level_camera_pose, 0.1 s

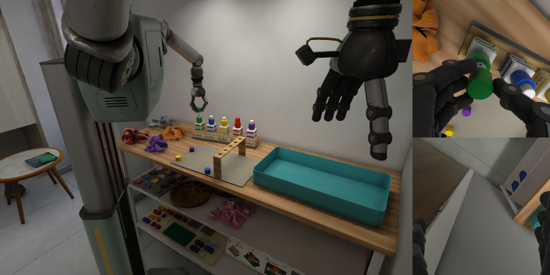R 227 159 370, 0 100 0, 0 0 100, 126, tips 0 -75 145, 23 74 147, 0 74 147, -23 74 147. L -68 473 1511, 0 100 0, 100 0 -7, 25, tips 0 20 144, 23 -14 146, 0 -22 147, -23 -16 145. Base. Camera 670, -2 41 91, 100 5 0
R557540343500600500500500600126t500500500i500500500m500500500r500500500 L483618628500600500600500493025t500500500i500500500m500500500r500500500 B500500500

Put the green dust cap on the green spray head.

L483620627497600500600503493010t500495498m500510497r500499500
